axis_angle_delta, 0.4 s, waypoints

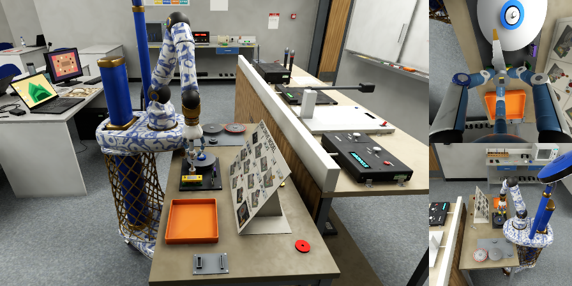R 273 -223 938, 0 0 -100, 91 -42 1, 26, tips 0 -19 146, 19 11 146, -19 11 146. Base. Camera 507 -1165 1512, -13 87 -47, 99 15 0

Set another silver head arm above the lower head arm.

position: -1.1 0.0 -1.8; rotation: -0.08 0.07 -0.99 1.7; gripper: 1.2; thumb: 0.0 1.0 -0.4; index: -1.3 -0.8 -0.6; middle: 1.2 -0.7 -0.5
base: 0.0 0.0 0.0
